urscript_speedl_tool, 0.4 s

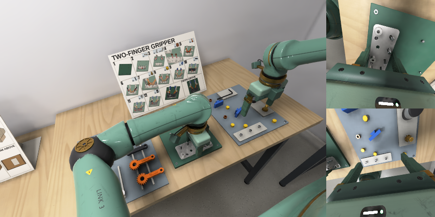R 309 455 409, -1 100 0, 93 1 37, 110. L 62 533 307, 0 100 1, -37 -1 93, 57. Base. Camera 556, -7 72 69, 99 10 0

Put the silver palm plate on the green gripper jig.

speedl(in_tool([0.000, 0.000, 0.000, 0.00, 0.00, 0.00]), a=5) # right
rq_move(0) # right
speedl(in_tool([-0.001, 0.001, 0.014, 0.00, 0.00, 0.00]), a=5) # left
rq_move(145) # left
set_base([0.000, 0.000, 0.000])
